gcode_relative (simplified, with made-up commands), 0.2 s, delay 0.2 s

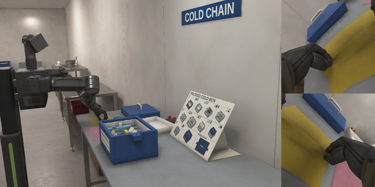R 480 39 25, 0 0 -100, 100 -2 0, 3, tips 14 34 102, 18 49 104, 4 51 105, -10 47 102, -23 48 92. L 485 228 25, 0 0 -100, -100 2 0, 0, tips 13 -36 102, 18 -48 105, 3 -48 104, -11 -45 103, -24 -46 92. Base. Camera 120 -1801 563, 33 92 -18, 94 -35 -4

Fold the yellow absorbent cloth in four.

T1 G91 G1 X0.1 Y0.2 Z10.4 A0.0 B0.0 C0.0 S0.0
T2 G91 G1 X-0.9 Y0.1 Z10.3
